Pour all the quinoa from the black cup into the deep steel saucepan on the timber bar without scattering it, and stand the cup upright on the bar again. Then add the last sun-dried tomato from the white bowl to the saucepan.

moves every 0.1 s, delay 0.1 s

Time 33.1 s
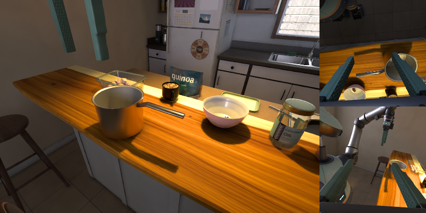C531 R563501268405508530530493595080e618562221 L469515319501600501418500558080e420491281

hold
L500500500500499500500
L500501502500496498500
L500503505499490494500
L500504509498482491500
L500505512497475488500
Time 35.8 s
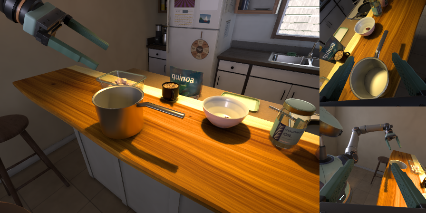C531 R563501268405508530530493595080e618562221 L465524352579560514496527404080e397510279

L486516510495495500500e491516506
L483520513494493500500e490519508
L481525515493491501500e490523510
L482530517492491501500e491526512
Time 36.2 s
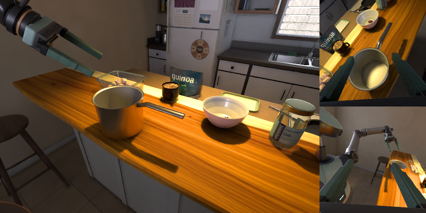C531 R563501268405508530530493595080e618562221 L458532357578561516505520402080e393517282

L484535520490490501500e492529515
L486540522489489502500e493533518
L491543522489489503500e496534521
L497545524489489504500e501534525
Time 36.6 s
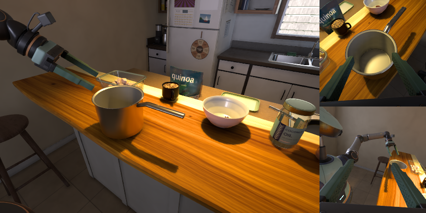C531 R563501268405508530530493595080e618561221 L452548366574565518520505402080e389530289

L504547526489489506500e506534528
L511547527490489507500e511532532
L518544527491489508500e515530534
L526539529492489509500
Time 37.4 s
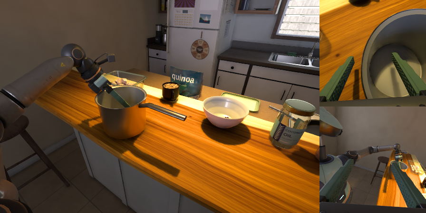C531 R563501268405508530530493595080e619561221 L469579390550584522554490416080e404555317

L555501518497478506500e541493529
Re500501500 L550501512496477504500e539488522
L545504508497475504500e536486517
L539503507498475503500e533482513
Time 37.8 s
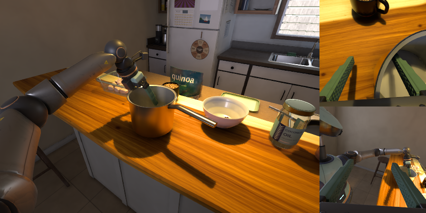C531 R563501268405508530530493595080e619562221 L490580396534589529578490438080e422553330

L535501508501475503500e532480510
L529495509504475502500e532478508
L526490508506476502500e530476504
L519484509508477501500e526476501
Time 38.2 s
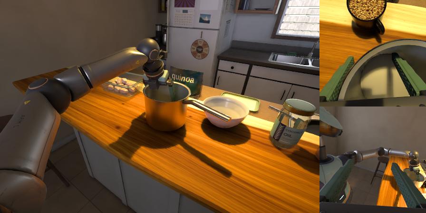C532 R563501268405508530530493595080e619561221 L505579399518590540595495469080e437544334

L515480510510478500500e525475499
L512478511512479499500e523475497
L509476511512481499500e521477495
L506476510512484498500e518479495
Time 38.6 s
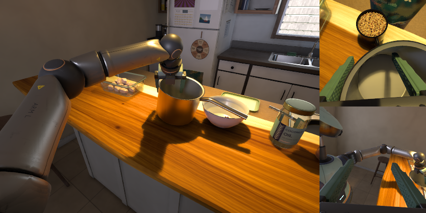C531 R563501268405508530530493595080e619561221 L511571403502582556600498499080e448533334

L505481507510488498500e515483495
L506490504507492500500e514487495
L507503501504497502500e512493497
L507511499501501503500e508497499
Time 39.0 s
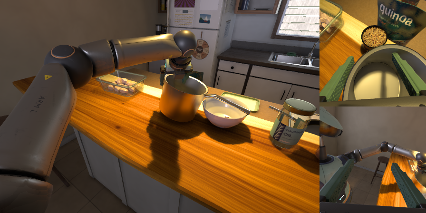C531 R563501268405508530530493595080e619561221 L513564406493574567599496514080e455526332

L506514498499502503500e505499499
L505511497
L504507497499501501500
hold
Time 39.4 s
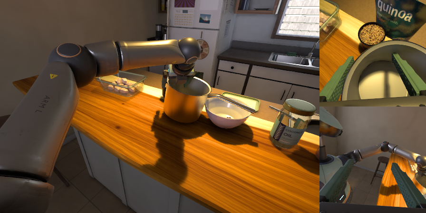C531 R563501268405508530530493595080e619561221 L515568406492574567599499512080e457525331

hold
L500501499
L499501498499500500497
L497501496
L494501494500500499489
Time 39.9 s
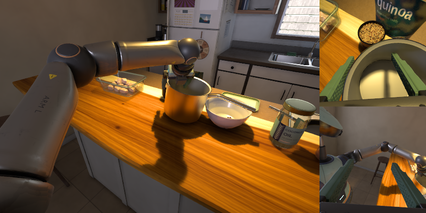C531 R563501268405508530530493595080e619561221 L514568405493575566599499511077e457525331

L491501493500500497500
L489502491499501496482
L487502489498501495500
L486502488498501494480
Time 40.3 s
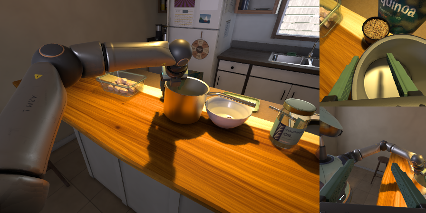C531 R563501268405508530530493595080e619561221 L510569402497575566599495510053e449525331

L487502490499501495500
L490502492499501496492
L493501494499501497500
L495501496
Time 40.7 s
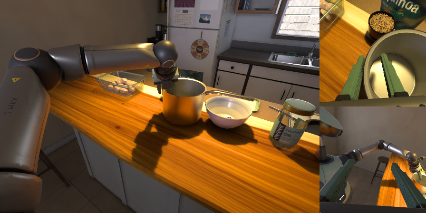C531 R563501268405508530530493595080e619561221 L505570397504576565599487509034e439527330

L497501498
hold
L499500500500500500500
L500500500500500500466
hold
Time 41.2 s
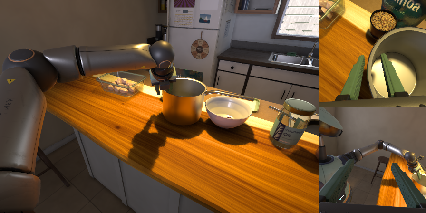C531 R563501268405508530530493595080e619561221 L504570397505576564599487508034e436527330

hold
hold
L499501501
hold
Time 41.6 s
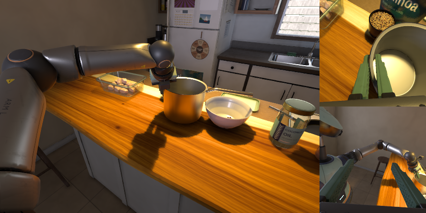C531 R563501268405508530530493595080e619561221 L504570397505576565599486508010e436528330

hold
L499500500
L499498500
L498495499
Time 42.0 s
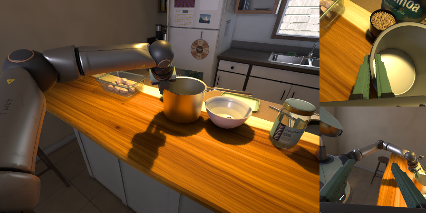C531 R563501268405508530530493595080e619561221 L504570397506577564599485509009e436528330

L496493498
L495492497
L494491497
L495491497
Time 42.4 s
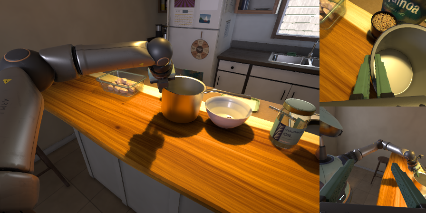C531 R563501268405508530530493595080e619561221 L503568396505576564599486509008e435527329

L497491497
L498492497
L499492498
L500493498500500496500
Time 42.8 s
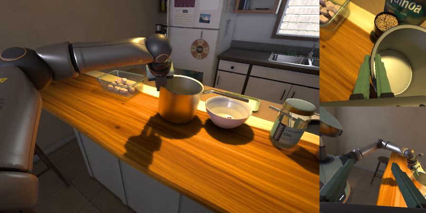C532 R563501268405508530530494595080e619561221 L501566395503577564599489508008e434526329

hold
L500496499500500496500
hold
hold
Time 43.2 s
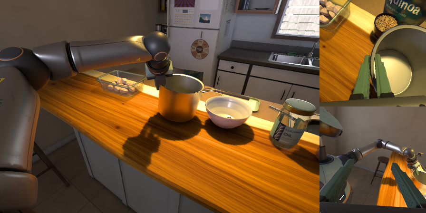C532 R563501268405508530530494595080e619561221 L501565395504577564599488508008e433526328

hold
L501498498500500497500
L499497498
L496496497
L490495496500501497500e489500496
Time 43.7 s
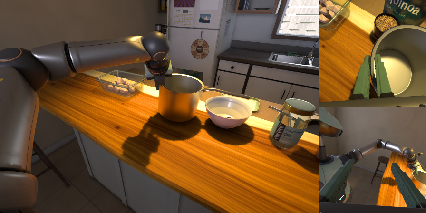C532 R563501268405508530530494595080e618561221 L500565395505576564599487508008e432526328

L484494494500502497500e482501493
L476492492
L469492489501502498500
L465493488501503498500
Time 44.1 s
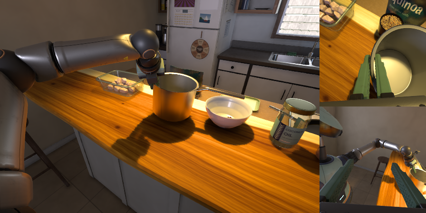C532 R563501268405508530530494595080e618561221 L494563392507576564599486506008e425527325

L463494487500503497500
L463494487500503497500
L462495487500503498500
L461497487500503498500
